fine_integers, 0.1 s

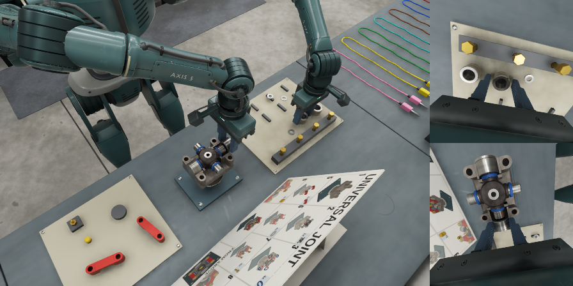R 476 65 127, 0 -2 -100, -100 0 0, 33. L 495 360 21, 0 0 -100, -1 -100 0, 45. Base. Camera 761 -211 716, -43 35 -83, 62 78 1
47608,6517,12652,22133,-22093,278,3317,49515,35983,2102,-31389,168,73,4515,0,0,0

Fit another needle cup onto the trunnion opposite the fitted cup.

47630,6197,12652,22137,-22091,264,2839,49510,35970,2129,-31390,168,69,4515,4,1,0
